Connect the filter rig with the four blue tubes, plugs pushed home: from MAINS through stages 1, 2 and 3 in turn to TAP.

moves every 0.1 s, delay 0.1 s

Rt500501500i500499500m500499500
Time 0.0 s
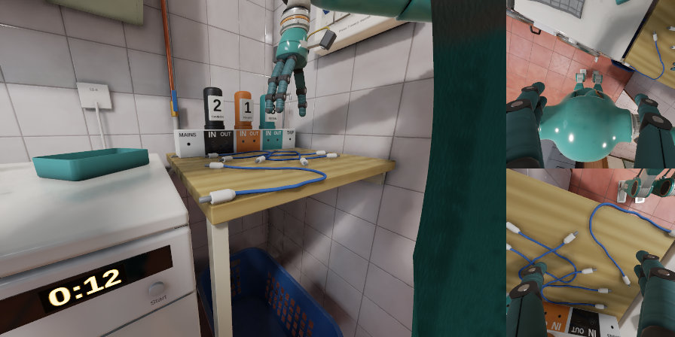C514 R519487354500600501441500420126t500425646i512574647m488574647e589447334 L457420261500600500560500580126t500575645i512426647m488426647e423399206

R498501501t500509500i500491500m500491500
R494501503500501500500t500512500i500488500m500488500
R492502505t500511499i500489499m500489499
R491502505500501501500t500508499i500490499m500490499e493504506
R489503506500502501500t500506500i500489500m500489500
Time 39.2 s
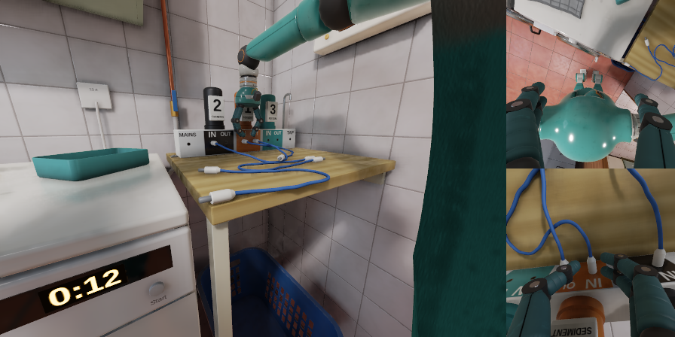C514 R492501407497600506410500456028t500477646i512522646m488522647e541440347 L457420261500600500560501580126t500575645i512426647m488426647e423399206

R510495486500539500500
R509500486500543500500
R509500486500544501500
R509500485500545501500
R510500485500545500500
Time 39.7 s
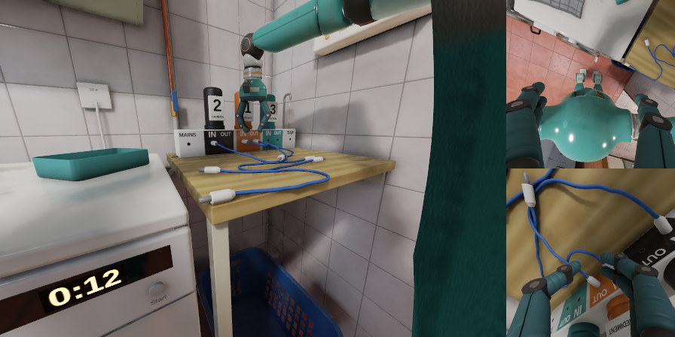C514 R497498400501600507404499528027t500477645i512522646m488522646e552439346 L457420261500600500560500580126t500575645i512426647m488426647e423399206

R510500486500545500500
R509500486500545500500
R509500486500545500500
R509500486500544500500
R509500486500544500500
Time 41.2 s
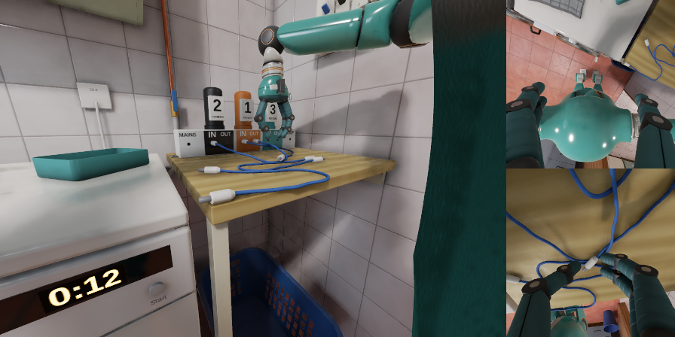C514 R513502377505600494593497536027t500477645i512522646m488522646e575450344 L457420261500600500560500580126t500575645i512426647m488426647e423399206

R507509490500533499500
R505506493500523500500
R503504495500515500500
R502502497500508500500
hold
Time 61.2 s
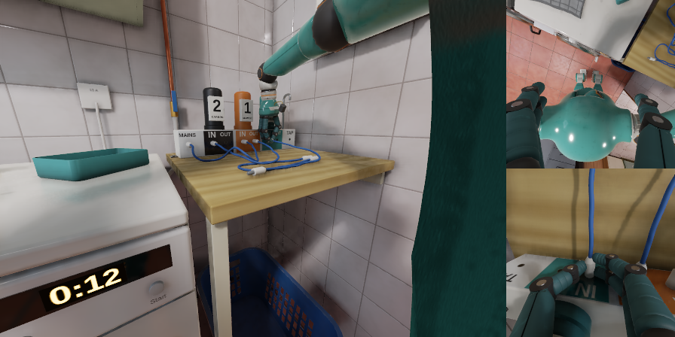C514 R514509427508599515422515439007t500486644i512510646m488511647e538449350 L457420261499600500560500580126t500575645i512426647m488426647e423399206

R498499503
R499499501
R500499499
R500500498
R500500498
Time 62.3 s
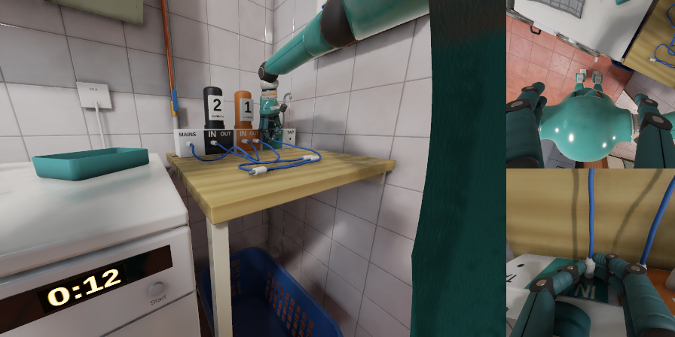C514 R514509426507598516422516439007t500486645i512510646m488511647e543447349 L457420261500600500560501580126t500575645i512426647m488426647e423399206

Rt500505497i500499498m500498497
R500498499t500493501i500510500m500509500
R501491497t500491501i500511500m500511500
R503483494t500491501i500510501m500510501
R503478485499496500500t500495500i500505500m500505500
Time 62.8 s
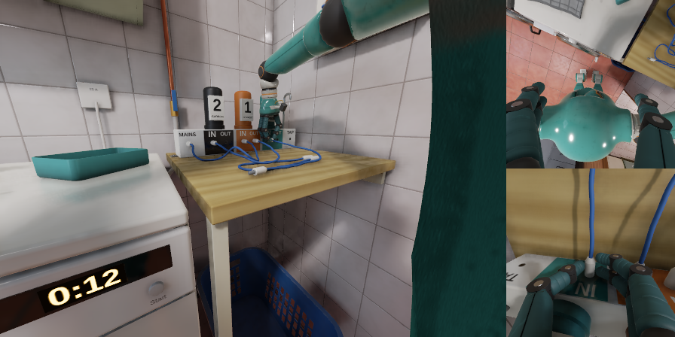C514 R515506426507598516422516439023t500479645i512519646m488519646e544446349 L457420261500600500560501580126t500575645i512426647m488426647e423399206

R502477476499490500500t500499500i500501500m500501500
R498484464498482501500
R493495454497476502500
R490500448496472502500
R490501446496470502500
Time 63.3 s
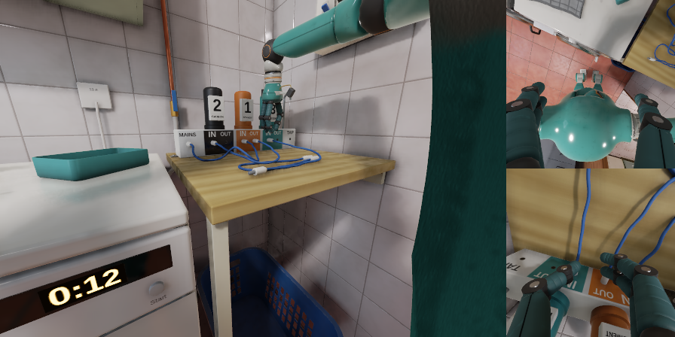C514 R514498411502599516439514422028t500477645i512522646m488522646e563443346 L457420261500600500560500580126t500575645i512426647m488426647e423399206

R489500445495469502500
R489501445495469501500
R489500445495469501500
R490500445495469500500
R489500445495469500500
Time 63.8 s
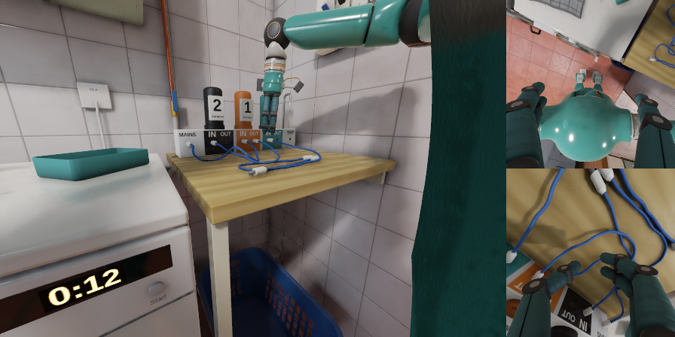C514 R509498381493599508491507401027t500477645i512522646m488522646e579451342 L457420261500600500560500580126t500575645i512426647m488426647e423399206

R489500445495469499500
R490503446495470499500
R490508448496471499500
R491514455496475499500
R493519465497481498500
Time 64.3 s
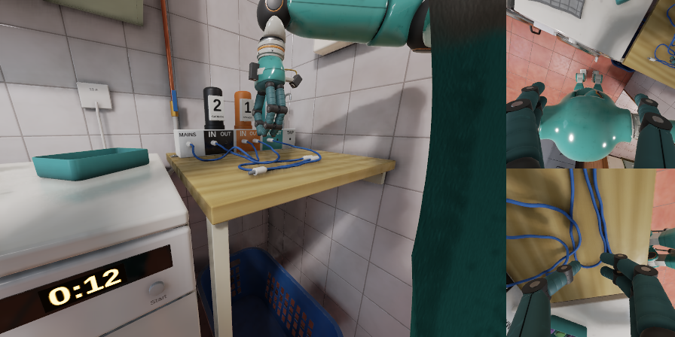C514 R504500352493600497546501411027t500477645i512522646m488522646e581453341 L457420261500600500560501580126t500575645i512426647m488426647e423399206

R495518476498487499500
R497513484498491500500
R499507492499495500500
hold
hold
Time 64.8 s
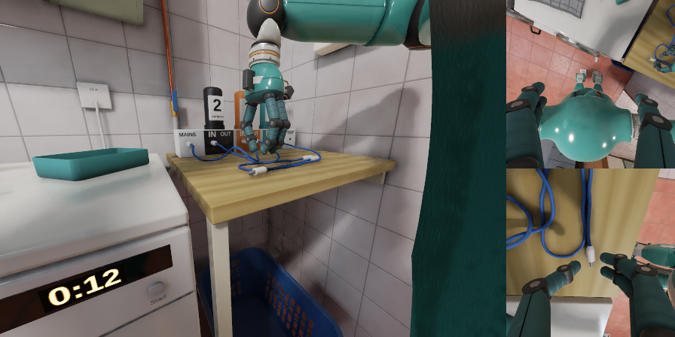C514 R501507339496600493566497425027t500477645i512522646m488522646e579451342 L457420261500600500560501580126t500575645i512426647m488426647e423399206

hold
R501506500
R502513499500499500500e501499499
R503517499e502497498
R503518499500499500500e501499499
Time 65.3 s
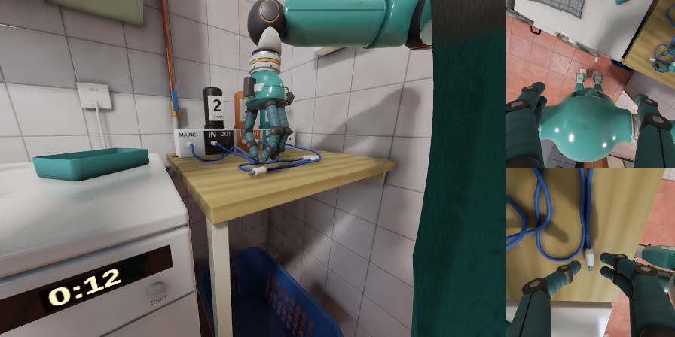C514 R502512339496600493566497425027t500477645i512522646m488522646e579451341 L457420261500600500560500580126t500575645i512426647m488426647e423399206

R503515498
R502511497
R502509498
R501507499
R501506499
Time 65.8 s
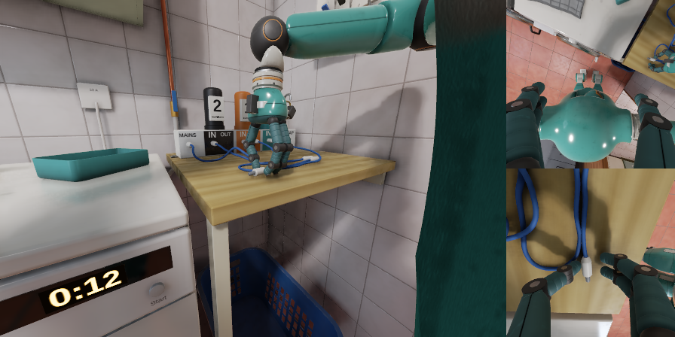C514 R503517338496600494567498425027t500477645i512522646m488522646e580452341 L457421261500600500560500580126t500575645i512426647m488426647e423399206

hold
hold
R501502499
R501499499t500499501
R502499497t500500501
R503500496t500500501
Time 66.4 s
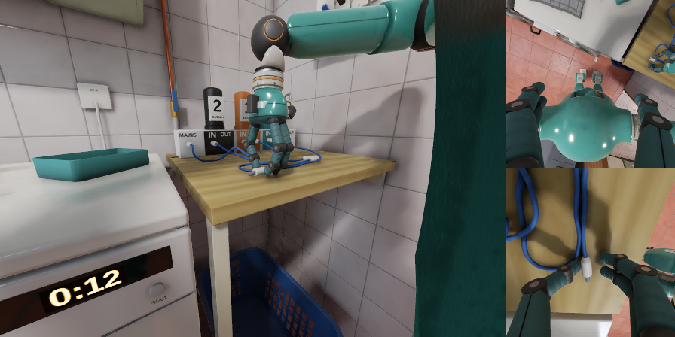C514 R503517338496600494567498425028t500477645i512522646m488522646e580452341 L457421261500600500560500580126t500575645i512426647m488426647e423399206

R502502498
R501504500
R500504500t500501499
R500504500
hold
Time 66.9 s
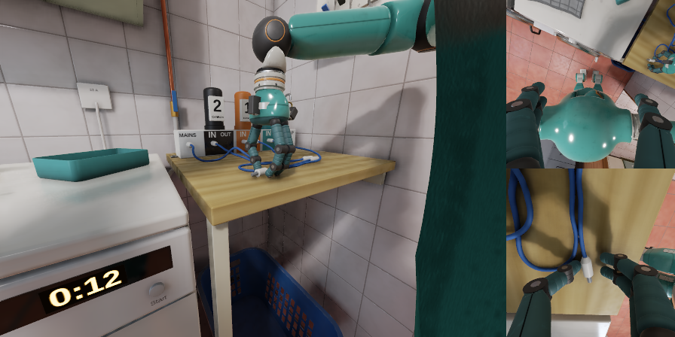C514 R504518338496600493567498425027t500478645i512522646m488522646e581452341 L457420261500600500560500580126t500575645i512426647m488426647e423399206

hold
Rt500499501
hold
R501503499499499499500t500502501i500497500m500496500
R502503500499497499500t500504500i500496500m500495500
R502503500499495499500t500504500i500496500m500495500
R502503500499496499500t500504500i500496500m500495500
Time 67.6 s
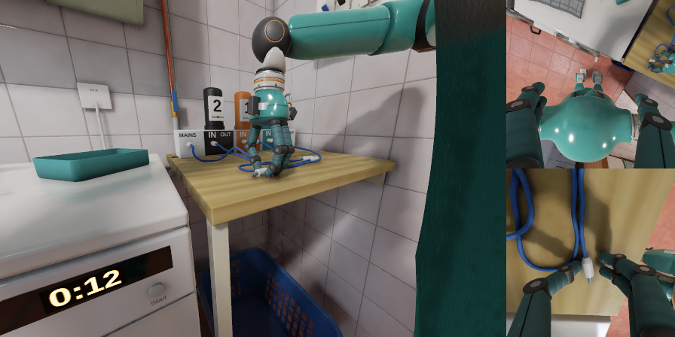C514 R504518338496600494569498427022t500479645i512519646m488518647e581452341 L457421261500600500560500580126t500575645i512426647m488426647e423399206

R502503499t500504500i500496500m500495500
Rt500504500i500496500m500495500
Rt500505500i500496500m500495500
Ri500496500m500495500
Rt500499500i500496500m500500499
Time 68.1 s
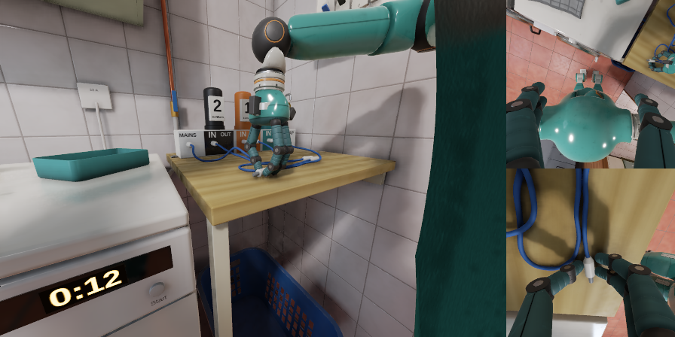C514 R504518338496600494571498429014t500482646i512513646m488512647e581452341 L457421261500600500560500580126t500575645i512426647m488426647e423399206

Ri500496500m500501499
Ri500496501
Ri500496500
Rt500506498i500497498m500496499
Rt500519492i500488494m500487495
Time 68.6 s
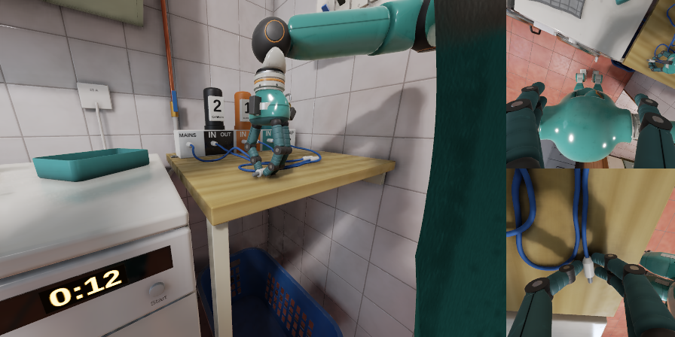C514 R504518338497600493571498429014t500480645i512509647m488513646e581452341 L457420261500600500560500580126t500575645i512426647m488426647e423399206

Rt500530485i500480489m500478490
Rt500530483i500477487m500477488
Rt500529484m500477488
R501501500
R501493500
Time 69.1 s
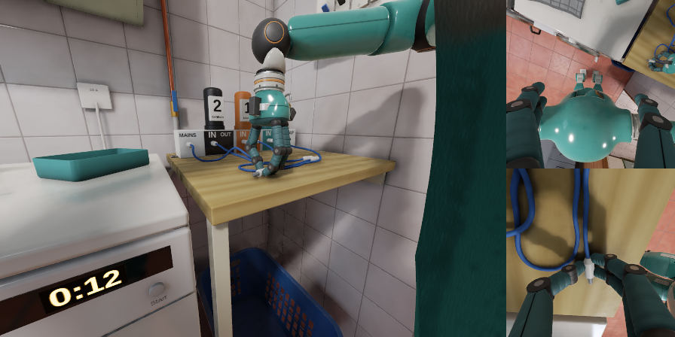C514 R504518338497600493571497429008t500485644i512508645m488510646e580452341 L457420261500600500560500580126t500575645i512426647m488426647e423399206

R500482500
R500469501501502500500
R502459503502505498500
R507452507504511495500
R511448510506517492500
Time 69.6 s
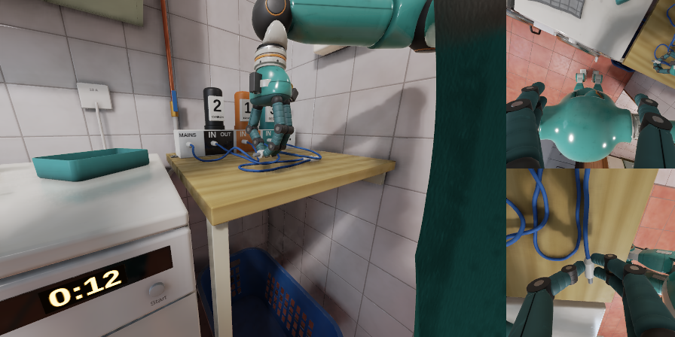C514 R505506338498600494568497427007t500485644i512508646m488510646e581453341 L457420261500600500560501580126t500575645i512426647m488426647e423399206

R514447512508522489500
R514449513507522488500
R510463510505517491500
R505481505503509495500
R502492502501504498500e497492497
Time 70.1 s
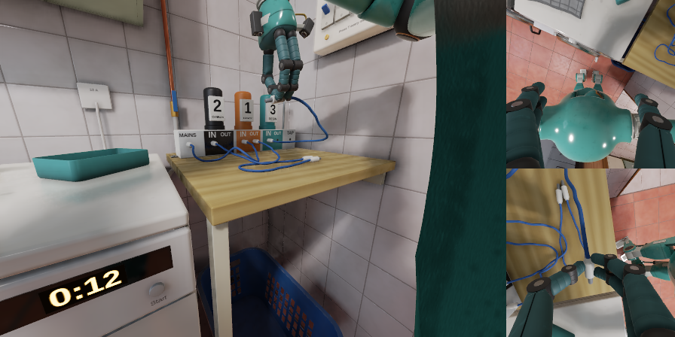C514 R512480344514599504538498408007t500485644i512508646m488510646e575447342 L457420261500600500560501580126t500575645i512426647m488426647e423399206

Re500493497
hold
hold
hold
hold
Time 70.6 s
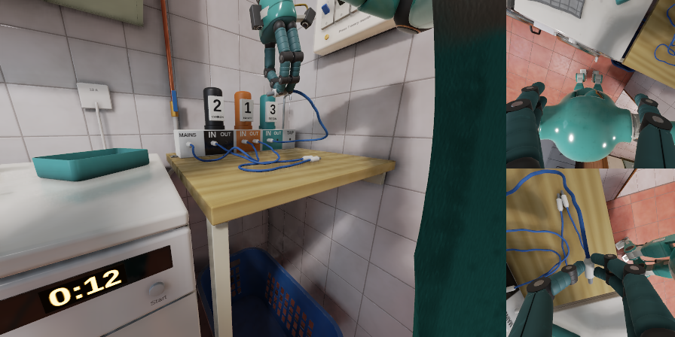C514 R512478345515599504535498406007t500485644i512508646m488510646e574444342 L457420261500600500560501580126t500575645i512426647m488426647e423399206

R500500500500500499500
hold
hold
R495502507501504500500
R489505515501510500500
R482508524501516500500
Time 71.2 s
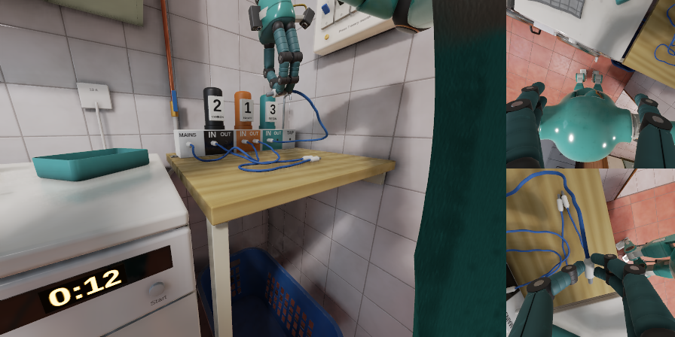C514 R511478346516599504533499406007t500485644i512508646m488510646e573444342 L457420261500600500560501580126t500575645i512426647m488426647e423399206

R476510531501520500500
R471512538502525500500
R469514542502530501500
R472516542502533503500
R476517540503534506500
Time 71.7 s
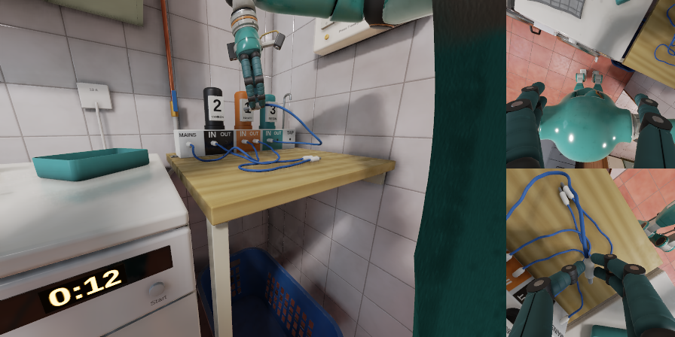C514 R498484363516599498492500400007t500485644i512508646m488510646e560441345 L457420261499600500560501580126t500575645i512426647m488426647e423399206

R478518539504534507500
R479519537505534507500
R480525534506534508500
R482531532508532508500
R486534527508527507500
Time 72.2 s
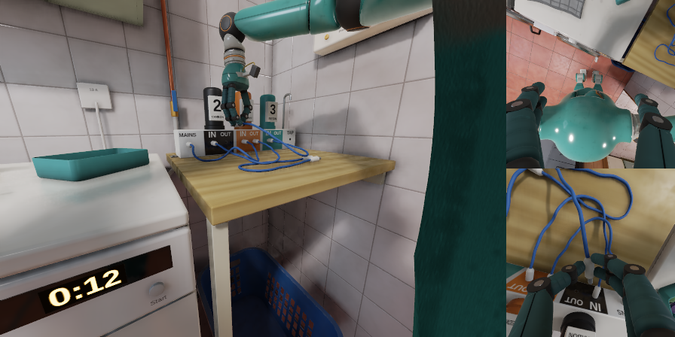C514 R485495383503600498435500424007t500485644i512508646m488510646e548441347 L457420261499600500560501580126t500575645i512426647m488426647e423399206

R488531521507520506500
R490522516505512504500
R492513512
R496506506
hold
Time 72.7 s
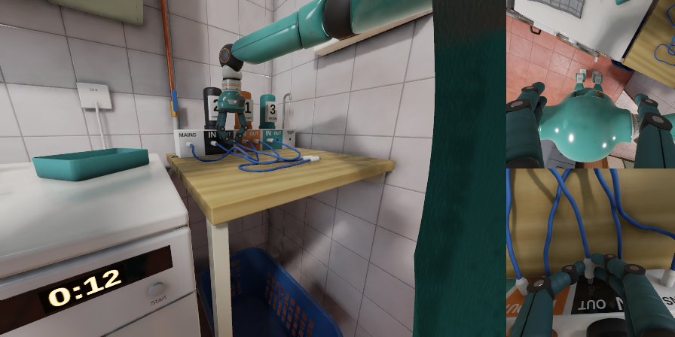C514 R478509394496600508414500448007t500485644i512508646m488510646e543444348 L457420261499600500560501580126t500575645i512426647m488426647e423399206

hold
hold
hold
R498500503
R497499505
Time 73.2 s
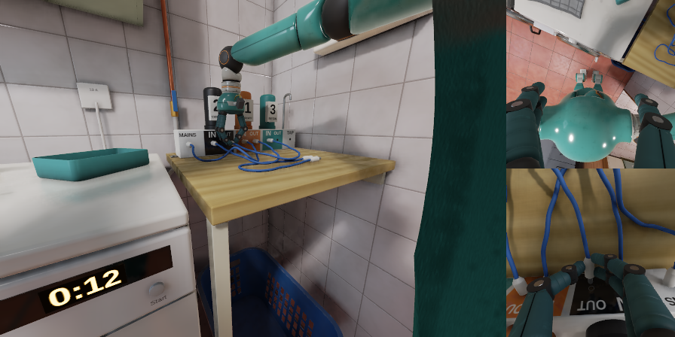C514 R478509395495600508414500448007t500485644i512508646m488510646e543444348 L457420261500600500560501580126t500575645i512426647m488426647e423399206

R497500505500499500500
R497500505
R497500505
R497500505
R497500505
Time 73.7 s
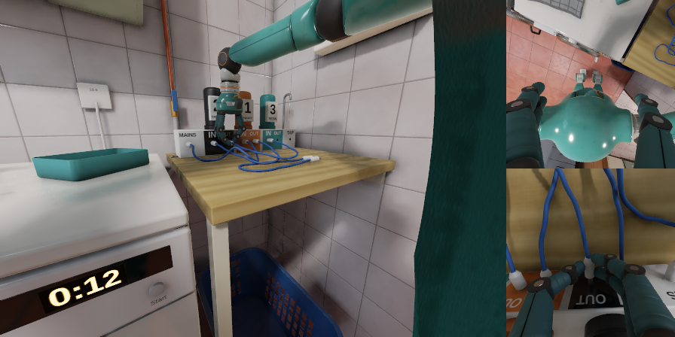C514 R477509397495600508415500448007t500485644i512508646m488510646e539445348 L457420261500600500560501580126t500575645i512426647m488426647e423399206

R497499505
R498499504
hold
hold
R496500506
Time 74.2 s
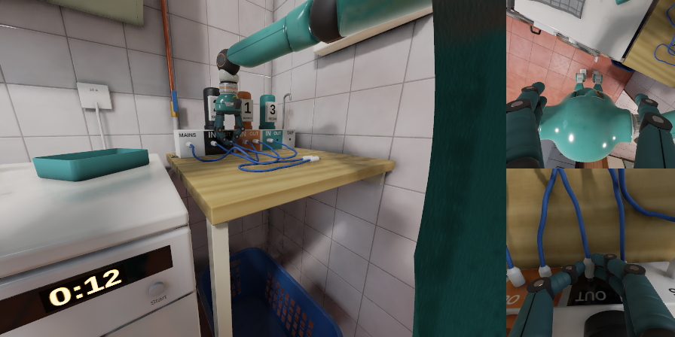C514 R476509399495600507415500447008t500485644i512508646m488511646e537445348 L457420261499600500560500580126t500575645i512426647m488426647e423399206

R495499509
R494499509
R494499509
R494500510
R495500509
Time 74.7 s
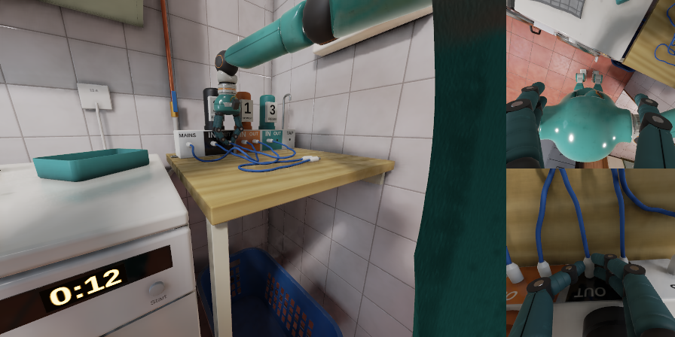C514 R474509401496600507415500447008t500485644i512508646m488511646e533446348 L457420261499600500560500580126t500575645i512426647m488426647e423399206

R496499507
hold
R498499505
R499499502
R500499500
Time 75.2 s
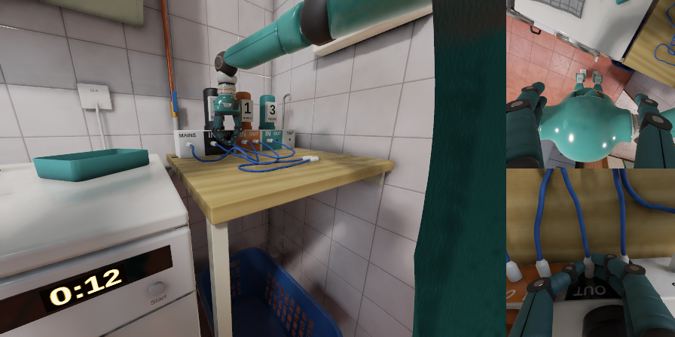C514 R474509401496600507415500447008t500485644i512508646m488511646e532446348 L457420261499600500560500580126t500575645i512426647m488426647e423399206

R501499499
hold
hold
R500499500i500477488
R499499501t500521490i500485493m500485493
Rt500506498i500501498m500499498
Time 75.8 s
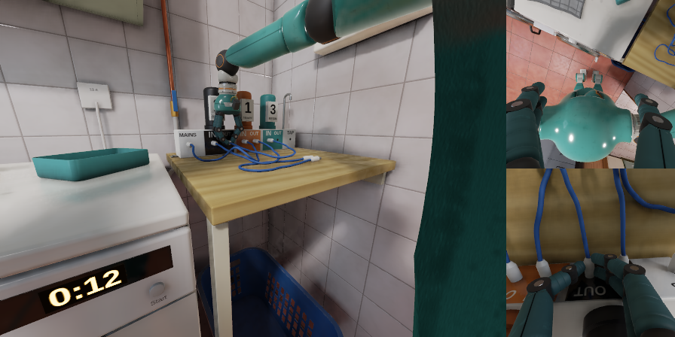C514 R474509401495600508415500448007t500485644i512508646m488511646e535446348 L457420261500600500560501580126t500575645i512426647m488426647e423399206

R500498500t500494502i500512501m500510501
R501491498t500492502i500513501m500511501
R503483495500501500500t500492501i500512501m500510501
R511477489500505500500t500496500i500505500m500504500
R522476483500512500500t500499500i500501500
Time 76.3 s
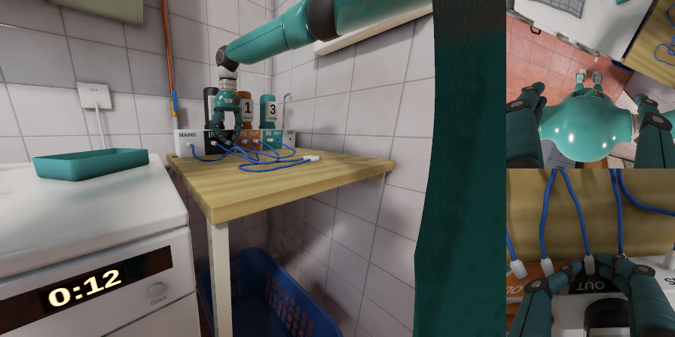C514 R475505400495600508415500448026t500478646i512521647m488521647e536444348 L457420261500600500560501580126t500575645i512426647m488426647e423399206

R535484478500522500500t500501500
R544495474499530500500
R549500472499534501500
R549500472499534501500
R549500472499535501500
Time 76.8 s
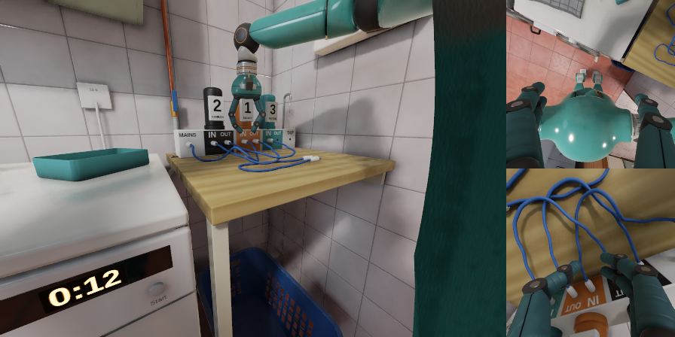C514 R497498387498599510400499495027t500477645i512522647m488522646e567444345 L457420261500600500560500580126t500575645i512426647m488426647e423399206

R549500472499535500500
R549500472499535500500e545518482
R548501473499534501500
R548505473499534500500
R546509474499533500500
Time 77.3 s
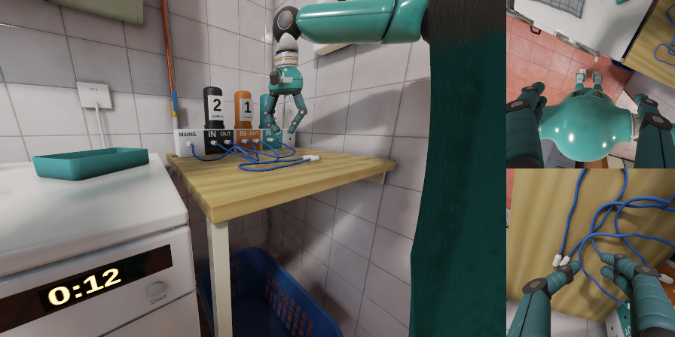C514 R521498374502600509414497550027t500477645i512522647m488522646e588452337 L457420261500600500560500580126t500575645i512426647m488426647e423399206

R540514478499528500500
R532516482499523500500
R522514487500516500500
R515509492500511500500
R507505496
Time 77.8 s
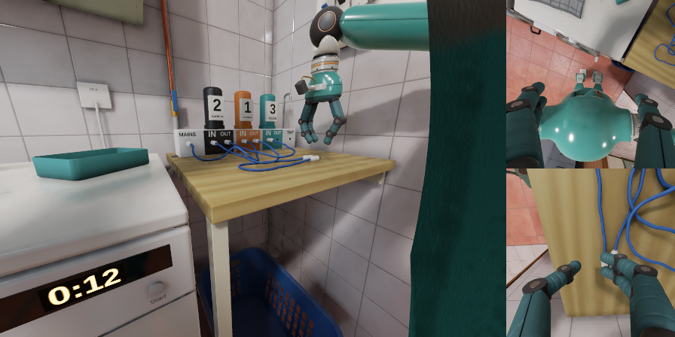C514 R541505363505600507447496585027t500477645i512522647m488522646e604461324 L457420261500600500560500580126t500575645i512426647m488426647e423399206

R502502499
R500500500
hold
B501500500
B509496500
B522491500
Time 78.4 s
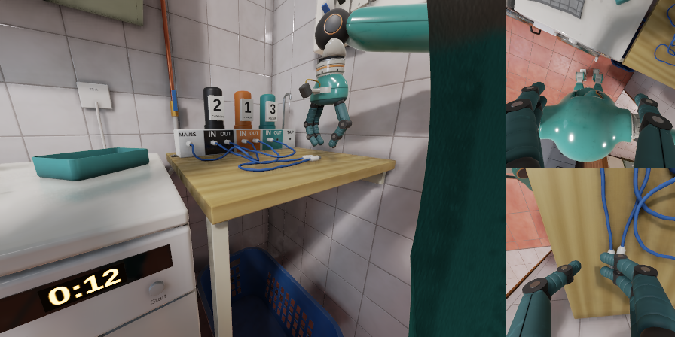C514 R543506362505600507451496587027t500477645i512522647m488522646e605462324 L457420261499600500560500580126t500575645i512426647m488426647e423399207

B532488500
B533488500
B523491500
hold
hold
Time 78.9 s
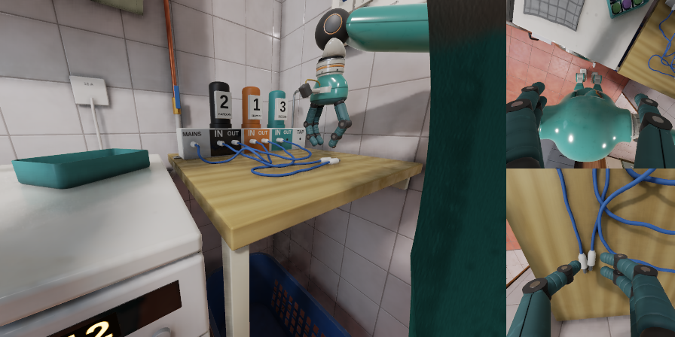C514 R543506362505600506450497587027t500477645i512522647m488522646e606462322 L457420261500600499560501580126t500575645i512426647m488426647e424399205

hold
hold
hold
hold
hold
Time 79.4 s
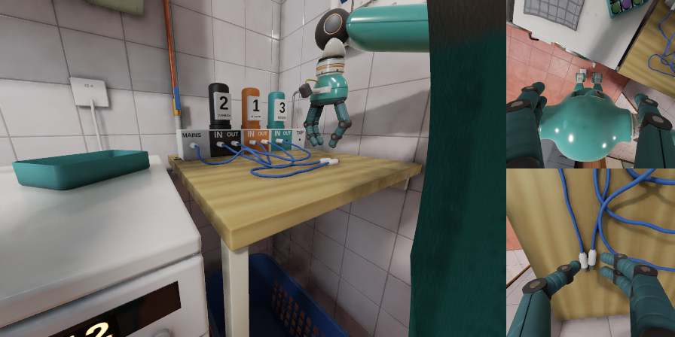C514 R543506362505600507451497587027t500477645i512522647m488522646e605462323 L457420261500600500560501580126t500575645i512426647m488426647e423399206

R500502501500506500500
R499505503500513500500
R499508505500521500500
R499510506500527500500
R499510506500529500500
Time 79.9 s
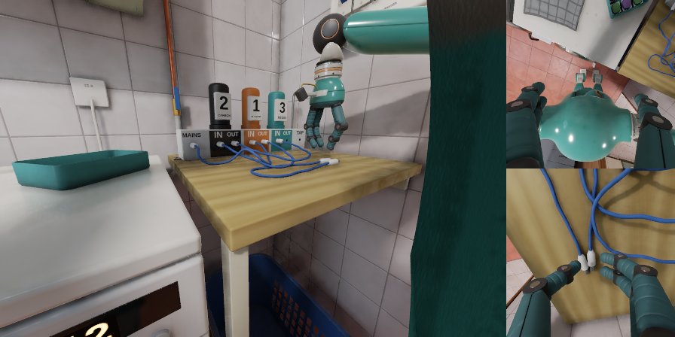C514 R543508363506600506467497594027t500477645i512522647m488522646e604461324 L457420261500600500560501580126t500575645i512426647m488426647e423399206

R498510505500527500500
R499512503500519499500
R500514502500510499500
R500513501501504500500
R500511500500500501500
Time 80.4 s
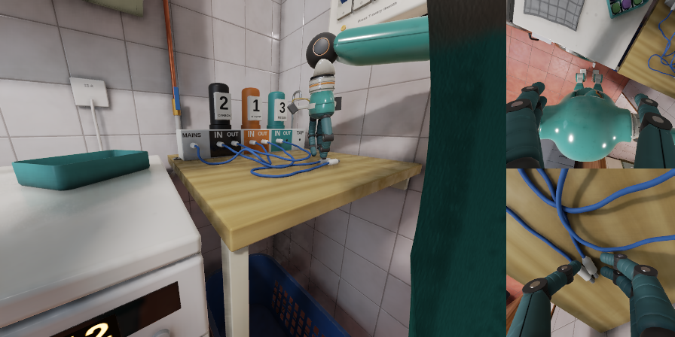C514 R542514365508600502507497600027t500477645i512522647m488522646e602460326 L457420261500600500560501580126t500575645i512426647m488426647e423399206

R501506498500492501500e502498497
R503502497500485500500
R504500495500480500500
R504500495500477500500
R504501495500478500500
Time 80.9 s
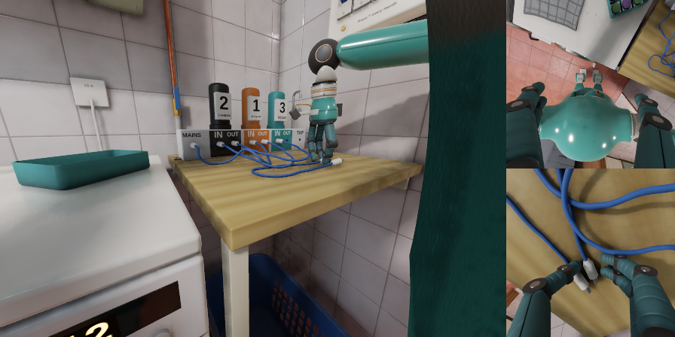C514 R543517364507600504489497599027t500477645i512522647m488522646e604461324 L457420261500600500560500580126t500575645i512426647m488426647e423399206

R503501496500481500500
R501502500500488500500
R500503503
R500503503
hold
